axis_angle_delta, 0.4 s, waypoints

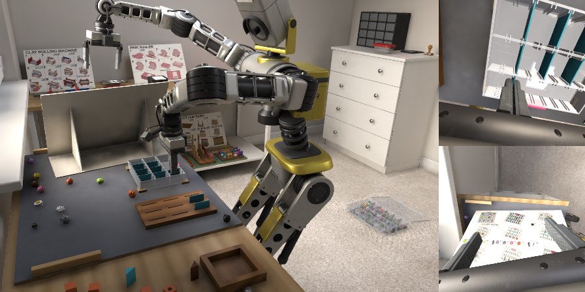R 586 -318 317, 15 0 -99, -88 -45 -13, 110. L 382 57 41, -1 0 -100, 19 -98 0, 1. Base. Camera 501 1127 551, -23 -90 -37, -97 24 1

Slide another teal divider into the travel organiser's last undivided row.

left gripper: 1.2
